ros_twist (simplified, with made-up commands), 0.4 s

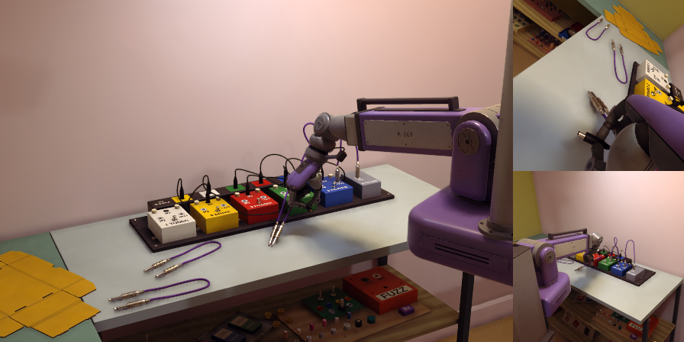R 559 -36 70, -10 -15 -98, 50 85 -18, 0, tips 17 37 105, 20 56 103, 7 33 70, -8 28 65, -17 31 57. Base. Camera -451 1340 797, 61 -71 -34, -76 -65 -2

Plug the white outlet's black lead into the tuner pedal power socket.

twist: {linear: {x: 0.133, y: -0.044, z: 0.090}, angular: {x: -0.28, y: -0.28, z: -0.16}}
gripper: {position: 0.000}
thumb: {thumb_x: 0.000, thumb_y: 0.000, thumb_z: 0.000}
index: {index_x: 0.000, index_y: 0.000, index_z: 0.000}
middle: {middle_x: 0.000, middle_y: 0.000, middle_z: 0.000}
ring: {ring_x: 0.000, ring_y: 0.000, ring_z: 0.000}
little: {little_x: 0.000, little_y: 0.000, little_z: 0.000}
cmd_vel: {linear: {x: 0.000, y: 0.000}, angular: {z: 0.000}}
